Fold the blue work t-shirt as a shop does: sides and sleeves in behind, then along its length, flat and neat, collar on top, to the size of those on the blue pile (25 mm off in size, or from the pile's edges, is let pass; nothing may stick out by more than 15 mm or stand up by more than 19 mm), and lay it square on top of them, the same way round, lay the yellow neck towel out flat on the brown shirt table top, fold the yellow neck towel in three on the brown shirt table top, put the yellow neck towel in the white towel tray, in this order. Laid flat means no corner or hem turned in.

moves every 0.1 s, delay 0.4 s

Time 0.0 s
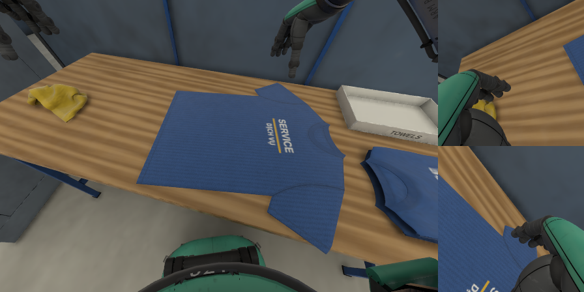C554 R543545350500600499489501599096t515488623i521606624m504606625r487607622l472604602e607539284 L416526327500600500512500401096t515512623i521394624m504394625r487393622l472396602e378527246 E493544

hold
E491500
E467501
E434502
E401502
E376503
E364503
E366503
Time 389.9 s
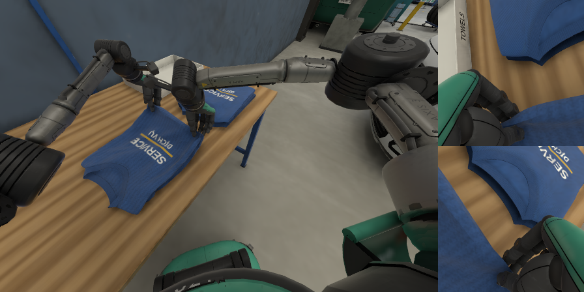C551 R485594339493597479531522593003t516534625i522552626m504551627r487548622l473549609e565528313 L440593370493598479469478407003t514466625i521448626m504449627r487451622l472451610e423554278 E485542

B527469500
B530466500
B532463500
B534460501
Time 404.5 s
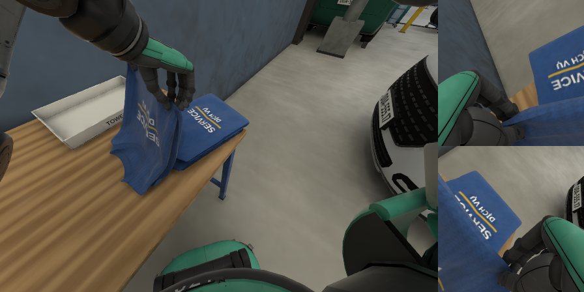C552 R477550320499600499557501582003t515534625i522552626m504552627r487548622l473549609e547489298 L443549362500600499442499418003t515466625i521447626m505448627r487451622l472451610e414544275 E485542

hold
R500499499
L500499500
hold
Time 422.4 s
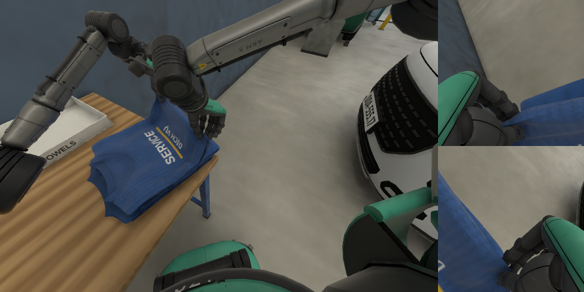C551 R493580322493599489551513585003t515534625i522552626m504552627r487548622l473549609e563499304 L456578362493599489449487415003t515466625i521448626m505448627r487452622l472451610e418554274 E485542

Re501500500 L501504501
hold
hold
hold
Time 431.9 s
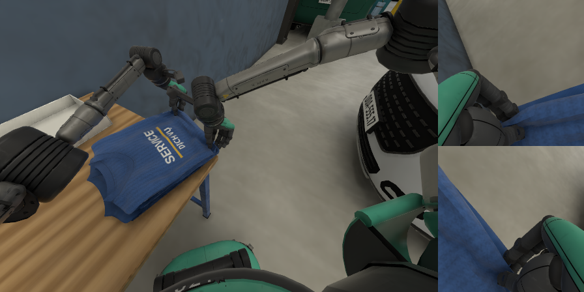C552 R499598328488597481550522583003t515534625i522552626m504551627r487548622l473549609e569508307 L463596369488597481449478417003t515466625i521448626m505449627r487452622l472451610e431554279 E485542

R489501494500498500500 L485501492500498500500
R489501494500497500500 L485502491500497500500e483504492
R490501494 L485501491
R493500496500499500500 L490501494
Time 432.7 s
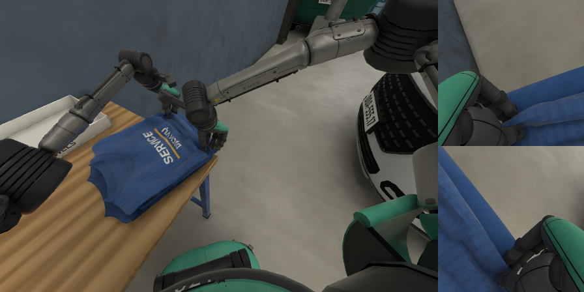C551 R494599325489597480547522586003t515534625i522552626m504551627r487548622l473549609e564509308 L455597364489598481453478414003t515466625i521448626m505448627r487452622l472451610e422558275 E485542

hold
hold
R501499501 L501499501
R503496502 L503497503500501500500
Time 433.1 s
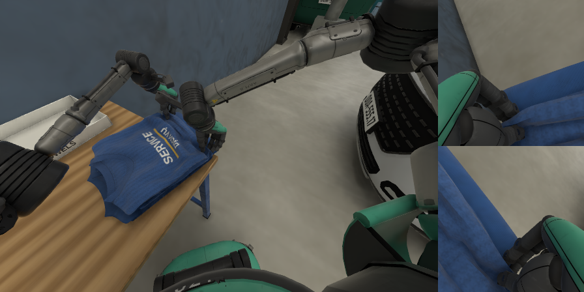C551 R493599325489597480546522586003t515534625i522552626m504551627r487548622l473549609e564509308 L455597364489597480454478414003t515466625i521448626m505448627r487452622l472451610e422558275 E485542

R506494503500501500500 L507495505500502500500
R509494504500502500500 L512494507500502500500
R511496505500503500500 L514495509500502500500
R511498506500503500500 L514498509500502500500
R509500505499502500500 L512499507500502501500
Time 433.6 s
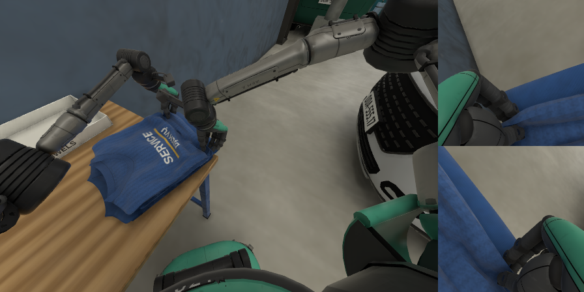C551 R495597326489597480547522585003t515534625i522552626m504551627r487548622l473549609e566508308 L457596365489597480453478415003t515466625i521448626m505449627r487452622l472451610e424557276 E485542

R507501505498501501500 L509500505499501501500
R504502503498500501500 L505501504498501501500
R503502502498500501500e502499499 L502501503498500501500
L501501501
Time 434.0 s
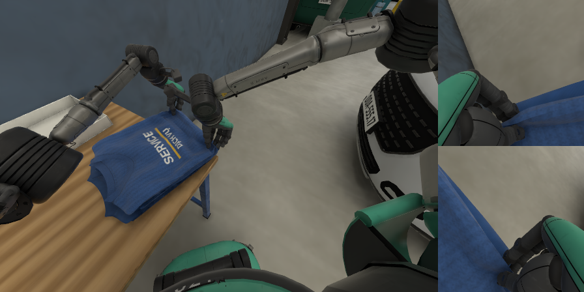C551 R499596328488597480550523583003t515534625i522552626m504551627r487548622l473549609e569508307 L462595368488597480450477416003t515466625i521448626m505449627r487452622l472451610e430553279 E485542

hold
hold
hold
hold
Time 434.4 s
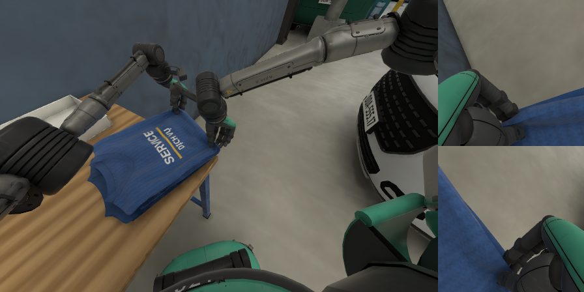C552 R500597329487597478550526583003t515534625i522552626m504551627r487548622l473549609e571508306 L463595370487597478450474417003t515466625i521448626m505449627r487452622l472451610e435550281 E485542

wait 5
R499500499t506544476i496474487 L499500499
R498501498t504533485i498485493m500493495r499507501l497507502 L499501498t504466484i498514493m499506495r499493501l498493501
R498501499501500500500t501504497i499510500m499514499r499518502l496521503 L499501499501500500500t501496497i500487501m498487500r499482502l497478502
R499501500502500499500t500479500i500528500m500527500r499533501l498530501 L499501500502500499500t500522500i500476501m499468501r498467500l499469501
R501501500503500498500t499472500i498531499m500531499r500529499l502528498 L500501500502500498500t500530500i501473499m500473499r501473499l501474499
R501500501503500498500t499471500i498525498m501521498r502518498 L501500501503500498500t500529500i501476498m501483498r502485498l502485498
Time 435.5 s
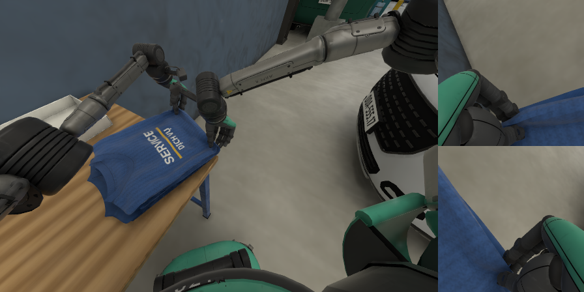C551 R500597329487597478550526583003t515534625i522552626m504552627r487549622l472550610e571508306 L463596369487597478450474417003t515466625i521447626m505448627r487451622l472450610e434551281 E485542

R501499502504500498500t500487499i499510498r502508498l502509498 L502499502504500498500t500512499i500488498m500493497r502492498l502491498
R502499503504500497500t500497500i500502500l501504499 L502500502504500498500t500502499i500496499m500496499
R503500503503500498500 L502500503503500498500t500498500i500501500m500498500
R503500503502500499500m500500501 L503500504503500498500
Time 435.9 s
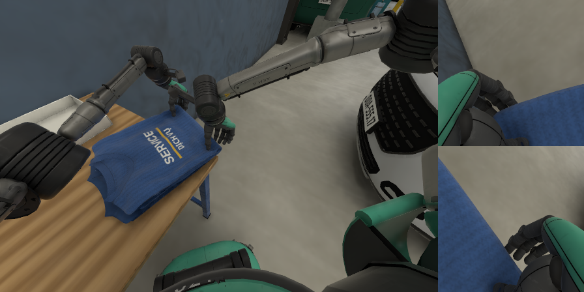C552 R500598329489598481550522584056t515512624i521583626m504583626r486582622l471583610e569508307 L463596370489598481450478416055t515489625i521419626m504419626r487419622l471418610e432553280 E485542

R504500504502500499500t500501500i500499500 L504499504
R504500505502500498500 L504500504502500499500
R504500505502500498500 L504499505502500499500
R504500504502500499500 L504500505502500499500
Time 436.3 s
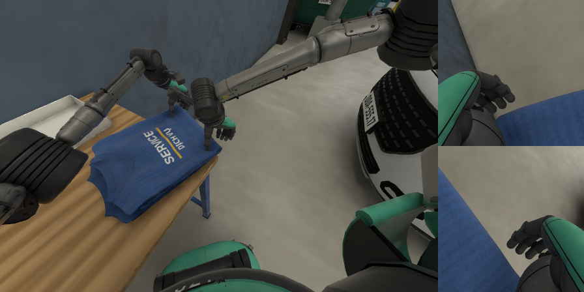C551 R501597331491599486551516585061t515508624i521585626m504585625r488585621l472587609e568507307 L464596371492599486449484415060t515491624i521415625m504416625r488415621l472413609e431555279 E485542

R504499504 L504499505
R504500505 L504500504
R504500505 L504499505
R504499504 L504499505
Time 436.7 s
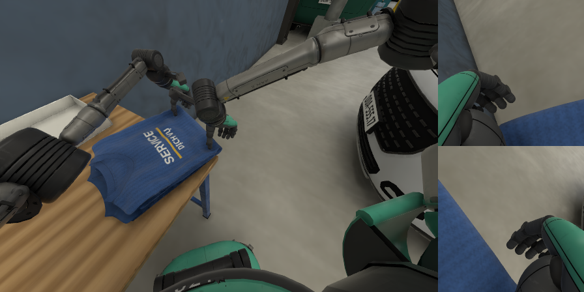C551 R503598333494599489551513585060t515509624i521584625m504585626r488585621l472587609e568507307 L466596373493599489449487415060t515491624i521416625m504416625r488415621l472413609e432554279 E485542

R503497504 L503497504
R502495503 L502495502
R500493501 L500493501
R498492499499500501500 L499492499499500501500
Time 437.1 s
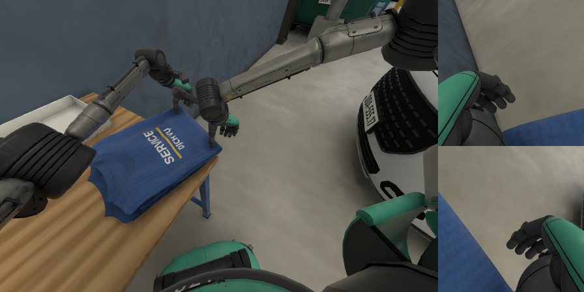C551 R505597335494599489551513585060t515509624i521584625m504585626r488585621l472587609e570507306 L468596376493599489449487415060t515491624i521416625m504416625r488415621l472413609e436552281 E485542

R499494499 L499494499
L500498500499500500500
L500500500
hold
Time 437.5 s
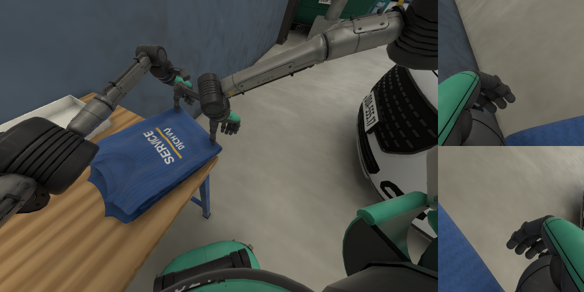C551 R505595336493599489551513585060t515509624i521584625m504585626r488585621l472587609e571506306 L468593376493599489449487415060t515491624i521416625m504416625r488415621l472413609e437550281 E485542

Rt500497500i500503500m500502500r500503500l500503500 Lt500502500i500498500m500497500r500498500l500498500
R500500499499500500500t500492500i500509500m500508500r500508500l500507498 L501500498500501501500t500508500i500492500m500492500r500492500l501496499
R501500499498500501500t500487500i500514500m500513500r500512500l500511496 L502500497499503501500t500513500i500487500m500487500r500488500l500492497
R503500499498499501500t500484499i500516499m500517499r500513500l500513494 L503500496498504501500t500517500i500485500m500484500r500485500l500488495e501493502
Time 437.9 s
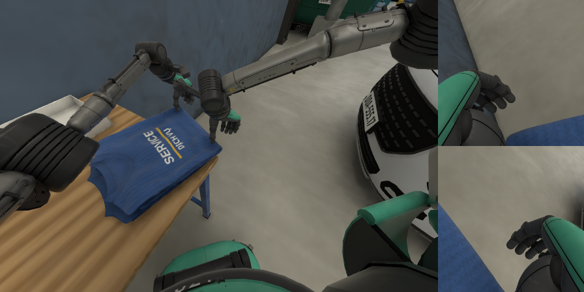C552 R505594336493599488551514585060t515509624i521584625m504585626r488585621l472587609e571506305 L468593376493599488449486415060t515491624i521416625m504416625r488415621l472413609e437549282 E485542

R503500499498498502500t500486499i500513499m500514500r500512500l500511495 L503499495497505502500t500515499i500489500m500485500r500486500l499488495e502490503
R502500498497498502500t500491499 L502500494497506503500i500494500e503492503
R502500497496498502500m500504500r500506500 L502500494497507502500i500496499r500495500l500496498e505493502
R501501496496498502500 L500500493496507502500l500498499e505493502
R500501495496498502500 L500500492496507503500e505493502
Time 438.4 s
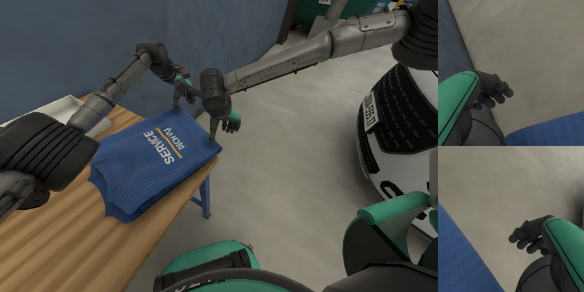C551 R505595335492599486550517585091t515494624i521601625m504600625r488599622l472600604e573507305 L469593375491599486445483418092t515507624i521400625m504400626r488401621l472402605e438547282 E485542

R499502495495499503500 L500502492496506503500e505495502
R498502495495499503500 L498502493496504504500e505494502
R496505494495500503500 L495505493495501504500e505495501
R494506493495500503500 L493506493495500504500e504496501
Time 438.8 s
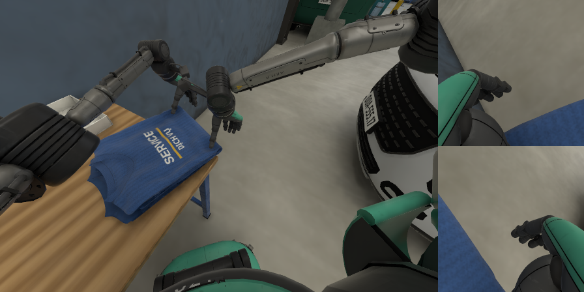C551 R506595334489597480547523585096t515488623i521606624m504606625r488607622l472604602e576508305 L469593372485597482438477425096t515512623i521395624m504394625r488393621l472396603e440545283 E485542

R493507492494500503500 L492507493495500505500e504497501
R492506492494500503500 L491506493495500505500e504497501
R492505492494500503500 L492505492495500504500e504497500
R492504492494500503500 L492504492495500504500e503497500
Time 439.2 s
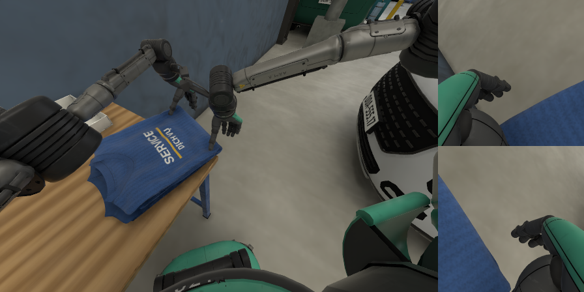C551 R504597331485595473545531584096t515488623i521606624m504607625r488607622l472604602e577510305 L467595369479595477436469429096t515512623i521394624m504394625r488393621l472396602e442543283 E485542

R492503493496500503500 L493502492496500504500e499499499
R493502494497500502500 L493501493497500503500e494501499
R494499495498500501500 L494499495e491499499
R495499495498500501500 L495500496499500501500e491499499
